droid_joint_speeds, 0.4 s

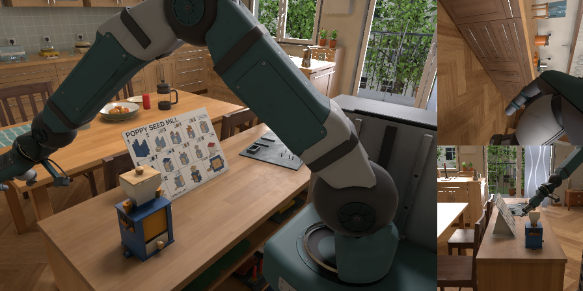R joints 64 36 95 -5 -56, 347 -629 1101, -26 -61 -75, 92 -38 0, 21, tips 15 22 124, 15 72 126, 6 44 74. Torso joints 739. Base. Camera 473 111 1474, -67 -62 -42, -68 73 1

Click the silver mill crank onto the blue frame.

[0.00, 0.00, 0.00, 0.00, 0.00, 0.78, 0.000, 0.000, 0.000, 0.000, 0.000, 0.000, 0.000, 0.000, 0.000, 0.000, -0.302, -0.001, 0.013]
